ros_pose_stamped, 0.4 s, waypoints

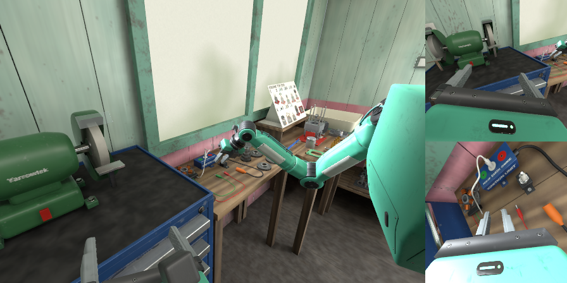R 648 -257 89, 58 -2 -81, -57 -72 -39, 26. L 512 347 282, 86 -51 -7, -50 -79 -34, 110. Base. Camera 320 482 539, 41 -82 -40, -89 -45 1
right_pose: {position: {x: 0.6476, y: -0.2572, z: 0.0888}, orientation: {x: -0.883, y: 0.357, z: -0.287, w: 0.104}}
right_gripper: {position: 0.0263}
left_pose: {position: {x: 0.5123, y: 0.3471, z: 0.2824}, orientation: {x: 0.661, y: -0.314, z: 0.678, w: 0.065}}
left_gripper: {position: 0.1100}
base: {forward: 0.0000, left: 0.0000, turn_left: 0.000}

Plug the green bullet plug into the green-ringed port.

right_pose: {position: {x: 0.6431, y: -0.2434, z: 0.0728}, orientation: {x: -0.924, y: 0.167, z: -0.344, w: 0.001}}
left_pose: {position: {x: 0.5123, y: 0.3473, z: 0.2824}, orientation: {x: 0.661, y: -0.315, z: 0.679, w: 0.065}}
base: {forward: 0.0000, left: 0.0001, turn_left: 0.000}
